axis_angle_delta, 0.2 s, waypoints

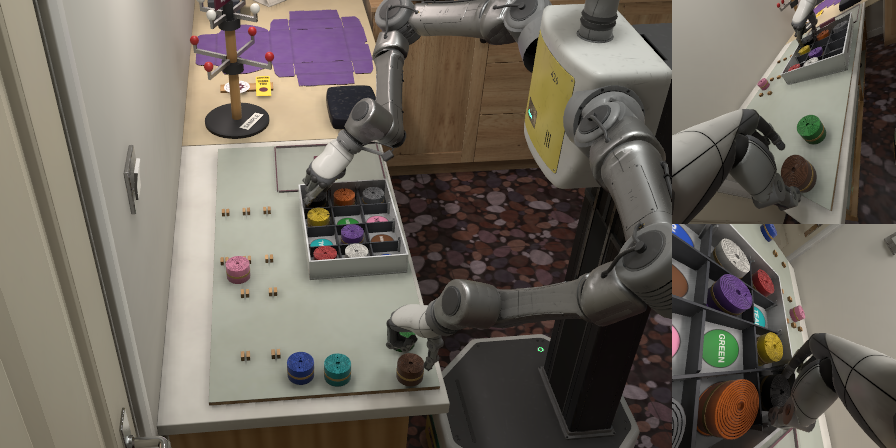R 579 -184 59, 31 -31 -90, 70 72 0, 30, tips 13 17 134, 16 78 135, 7 48 68, -11 47 60. L 443 355 76, 0 0 -100, -72 70 0, 39, tips 12 -12 134, 16 -89 136, 7 -47 80, -11 -43 71. Base. Camera 698 1384 1217, -8 -78 -62, -99 10 0

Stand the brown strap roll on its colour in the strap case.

right position: 0.1 0.0 -0.3; rotation: 0.02 -0.10 0.99 0.5; gripper: 3.0; thumb: 0.0 -0.1 0.0; index: 0.0 0.0 0.0; middle: 0.0 0.0 0.1; ring: 0.0 0.0 0.0
left position: 0.1 0.0 -1.2; rotation: -0.88 -0.33 0.35 0.2; gripper: 3.5; thumb: 0.0 -0.1 0.0; index: 0.0 0.3 0.0; middle: 0.0 0.0 0.0; ring: 0.0 0.0 0.0
base: 0.0 0.0 0.0
